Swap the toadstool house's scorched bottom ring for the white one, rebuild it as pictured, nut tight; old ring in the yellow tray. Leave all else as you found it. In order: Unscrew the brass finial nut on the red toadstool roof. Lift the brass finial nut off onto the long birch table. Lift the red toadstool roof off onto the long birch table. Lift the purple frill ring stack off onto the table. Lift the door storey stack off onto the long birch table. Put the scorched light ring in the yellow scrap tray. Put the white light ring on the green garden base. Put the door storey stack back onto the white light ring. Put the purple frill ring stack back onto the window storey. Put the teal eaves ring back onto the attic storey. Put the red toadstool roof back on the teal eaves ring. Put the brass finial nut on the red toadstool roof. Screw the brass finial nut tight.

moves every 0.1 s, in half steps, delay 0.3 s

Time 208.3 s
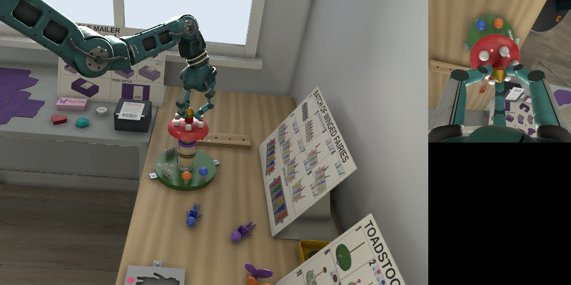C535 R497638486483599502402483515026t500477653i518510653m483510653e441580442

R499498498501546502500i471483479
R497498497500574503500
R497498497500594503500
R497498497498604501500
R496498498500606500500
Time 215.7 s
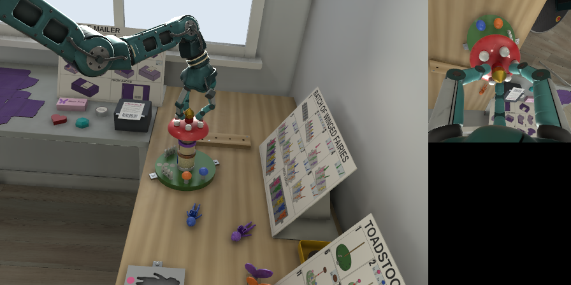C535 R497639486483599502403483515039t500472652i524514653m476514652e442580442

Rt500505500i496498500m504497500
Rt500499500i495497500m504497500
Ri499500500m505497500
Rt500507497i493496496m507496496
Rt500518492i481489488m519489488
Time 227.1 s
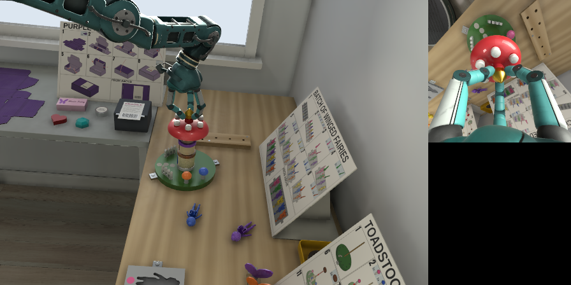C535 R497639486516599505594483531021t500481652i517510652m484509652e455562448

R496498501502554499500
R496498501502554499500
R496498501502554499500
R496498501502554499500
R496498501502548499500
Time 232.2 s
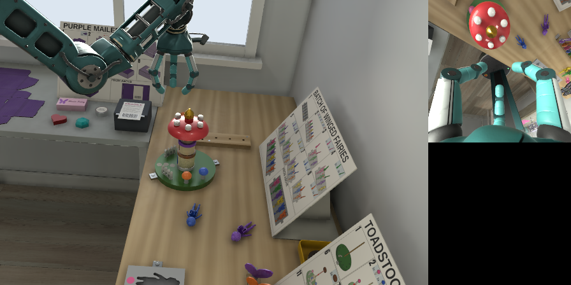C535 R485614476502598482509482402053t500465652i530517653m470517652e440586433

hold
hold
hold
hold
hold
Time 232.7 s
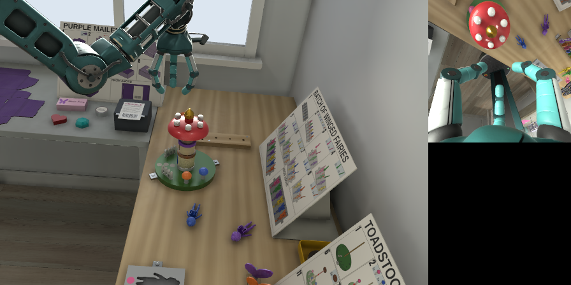C535 R485614476502598482509482402053t500465652i530517653m470517652e440586433

done
